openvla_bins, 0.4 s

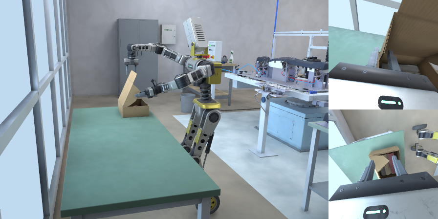R -272 -293 2362, -5 97 23, 96 -1 27, 50. L -203 -106 2092, -96 24 -14, -20 -21 96, 26. Base. Camera 580, 2 -97 -25

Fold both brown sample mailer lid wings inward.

128 128 128 127 128 128 115 128 128 128 128 128 128 34 128 128 128
